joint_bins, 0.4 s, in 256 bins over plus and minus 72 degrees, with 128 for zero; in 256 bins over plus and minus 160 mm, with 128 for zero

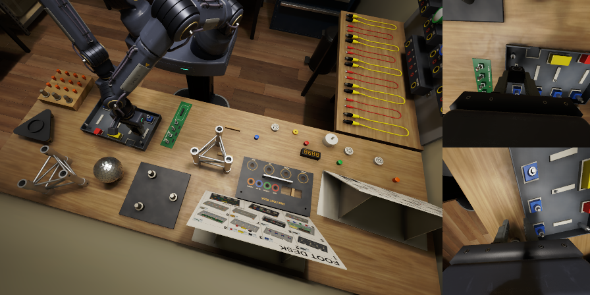R joints 5 41 1 130 -73 22 -10, 334 -203 68, 1 0 -100, 97 -23 1, 31. L joints -20 66 10 81 -37 50 51, 491 -43 92, -1 0 -100, -5 -100 0, 33. Torso joints 579. Base. Camera 806 369 858, -39 -7 -92, -26 97 3

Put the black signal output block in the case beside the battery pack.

127 129 128 134 114 127 131 71 125 142 130 105 130 137 123 0 127 128 128 128
